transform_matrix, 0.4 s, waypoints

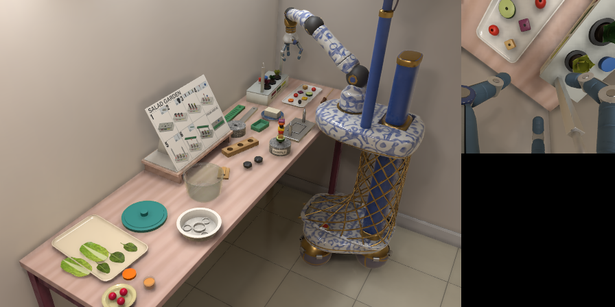R 561 -281 1054, -6 -1 -100, 98 20 -6, 82, tips 0 -49 146, 42 24 146, -42 24 146. Base. Camera -566 2096 2074, 46 -70 -55, -84 -55 0
matrix: -0.201 0.978 -0.063 0.561 0.980 0.200 -0.013 -0.281 0.000 -0.064 -0.998 1.054; gripper: 0.082; thumb: 0.000 -0.049 0.146; index: 0.042 0.024 0.146; middle: -0.042 0.024 0.146
base: 0.000 0.000 0.000

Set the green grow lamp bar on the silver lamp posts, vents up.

matrix: -0.183 0.977 0.113 0.491 0.977 0.194 -0.093 -0.140 -0.113 0.093 -0.989 1.081; gripper: 0.083; index: 0.043 0.025 0.146; middle: -0.043 0.025 0.146
